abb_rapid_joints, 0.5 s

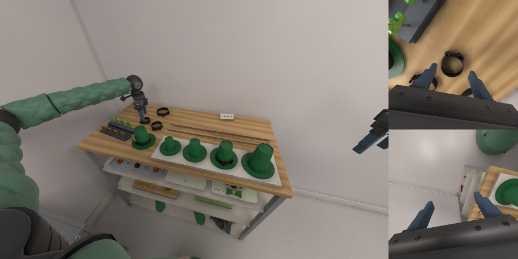R joints 92 83 -76 127 -80 102 -160, 551 -454 217, 0 0 -100, -42 91 0, 89. L joints 80 69 -81 100 86 -89 -39, 749 515 53, 0 0 -100, 94 35 0, 70. Torso joints 591. Base. Head 14 39. Camera 142 21 521, 74 19 -64, 25 -97 0
T_ROB_R: MoveAbsJ [91.8,82.5,-75.8,126.8,-80.3,102.4,-159.6], vmax, fine, tool0;
T_ROB_R: g_MoveTo 89.2;
T_ROB_L: MoveAbsJ [80.2,69.5,-81.5,100.2,86.4,-89.4,-39.3], vmax, fine, tool0;
T_ROB_L: g_MoveTo 70.0;
Set_torso [591.5];
Set_base [0.0,0.0,0.0];
Set_head [14.3,39.4];

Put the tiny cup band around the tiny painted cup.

T_ROB_L: MoveAbsJ [78.6,69.3,-81.9,100.4,85.1,-88.1,-38.9], vmax, fine, tool0;
Set_head [14.4,39.4];
